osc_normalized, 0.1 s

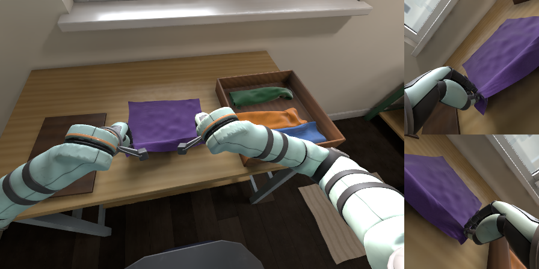R 479 -85 45, 4 1 -100, 100 1 4, 0, tips 13 37 102, 17 47 104, 3 48 104. L 478 120 46, 5 0 -100, -100 -1 -5, 0, tips 13 -36 102, 17 -47 104, 3 -46 104. Base. Camera 198 -15 493, 53 -14 -84, -18 -98 5

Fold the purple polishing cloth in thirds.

[0.010, -0.002, -0.024, -0.002, 0.017, 0.000, 1.00, 0.000, 0.000, 0.000, 0.000, 0.000, 0.000, 0.000, 0.000, 0.000, 0.008, -0.001, -0.025, 0.003, 0.014, 0.000, 1.00, 0.000, 0.000, 0.000, 0.000, 0.000, 0.000, 0.000, 0.000, 0.000, 0.000, 0.000, 0.000]
